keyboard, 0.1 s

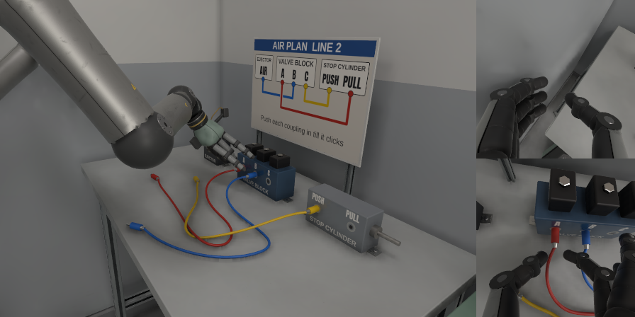R -26 342 932, 53 81 24, 62 -18 -76, 21, tips 0 -20 144, 23 91 138, 0 19 146, -23 91 138. L -508 218 1184, 25 77 59, 92 1 -39, 24, tips 0 22 145, 23 -20 147, 0 -20 147, -23 -20 147. Base. Camera 431, 1 34 94, 100 -2 0

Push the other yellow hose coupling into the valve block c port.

R> a7 s3 q4 j1 z3 thumb 0 -1 1 index 0 1 -1 ring 0 3 -3
